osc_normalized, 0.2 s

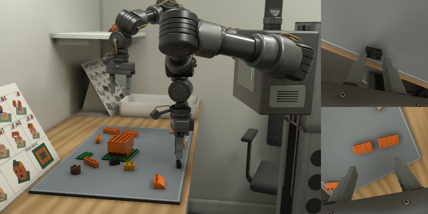R 590 -210 976, 0 0 -100, 88 -48 0, 61. L 388 169 838, 0 0 -100, 1 -100 0, 29. Base. Camera 535 1390 1242, -7 -98 -20, -100 6 2

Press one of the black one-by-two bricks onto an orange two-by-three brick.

[0.000, 0.000, 0.000, 0.000, 0.000, 0.000, -0.12, 0.000, 0.000, 0.000, 0.000, 0.000, 0.000, 0.47, 0.000, 0.000, -0.002]
